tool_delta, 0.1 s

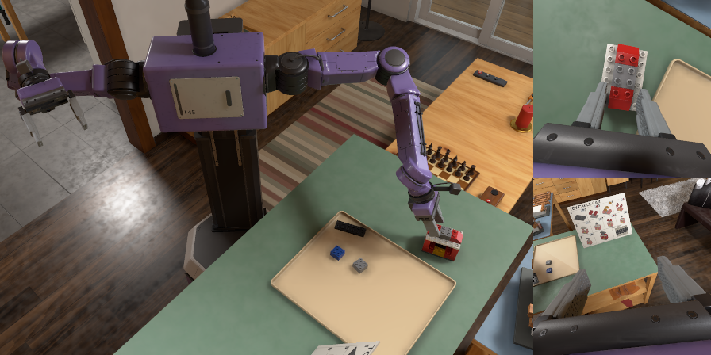R -508 726 815, 48 48 -73, -81 -7 -58, 94. L 440 1152 824, 43 88 -20, -42 0 -91, 42. Camera 2033, -4 74 67, 100 5 0

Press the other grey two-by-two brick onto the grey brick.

R500500500 L502510475498500504500
